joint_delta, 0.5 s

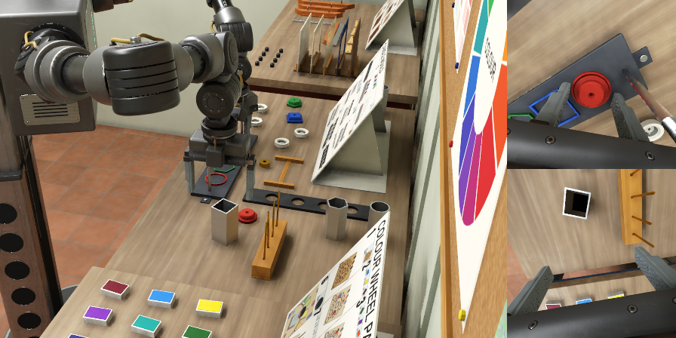R joints 127 61 -125 133 -77 11 -90, 380 -391 183, 0 0 -100, 93 -38 0, 110. L joints 98 9 -120 99 -61 3 109, 491 93 41, 0 0 -100, 94 34 0, 56. Torso joints 739. Base. Camera 248 -1415 860, 16 84 -52, 98 -18 2

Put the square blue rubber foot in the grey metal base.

R498499500497501499498500 L551485496422495590383500
